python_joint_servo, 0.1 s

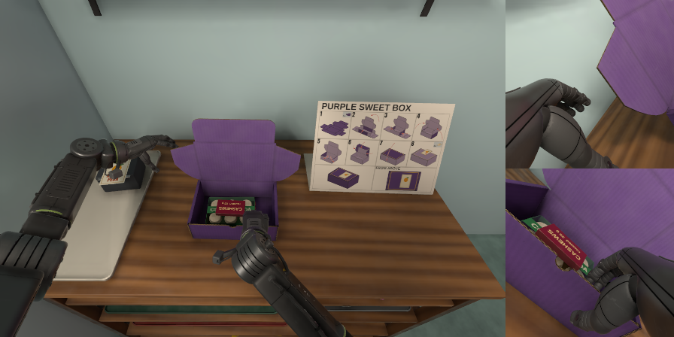R joints 7 4 -45 107 -30 -72 47, 467 4 906, 27 -1 -96, 96 -2 27, 30, tips 12 18 105, 18 60 105, 3 61 105, -11 61 102, -23 63 91. L joints 47 31 -24 46 103 -59 -69, 670 264 989, 26 -45 -85, -63 59 -50, 80, tips 13 7 104, 18 -86 105, 4 -85 106, -11 -86 102, -23 -84 88. Torso joints 826. Base. Camera 134 1 1497, 69 -1 -72, -1 -100 0
right.servo_j([0.115, 0.072, -0.778, 1.875, -0.531, -1.258, 0.827])
right.gripper.move(0.030)
right.move_thumb(0.012, 0.018, 0.105)
right.move_index(0.018, 0.060, 0.105)
right.move_middle(0.003, 0.061, 0.105)
right.move_ring(-0.011, 0.061, 0.102)
right.move_little(-0.023, 0.063, 0.091)
left.servo_j([0.817, 0.542, -0.411, 0.810, 1.793, -1.034, -1.210])
left.gripper.move(0.080)
left.move_thumb(0.013, 0.007, 0.104)
left.move_index(0.018, -0.086, 0.105)
left.move_middle(0.004, -0.085, 0.106)
left.move_ring(-0.011, -0.086, 0.102)
left.move_little(-0.023, -0.084, 0.088)
torso.move(0.826)
base.move(0.000, 0.000, 0.000)

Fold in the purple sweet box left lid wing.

right.servo_j([0.113, 0.076, -0.777, 1.878, -0.530, -1.256, 0.828])
right.move_little(-0.023, 0.064, 0.091)
left.servo_j([0.818, 0.541, -0.412, 0.811, 1.791, -1.032, -1.207])
left.move_little(-0.023, -0.086, 0.088)
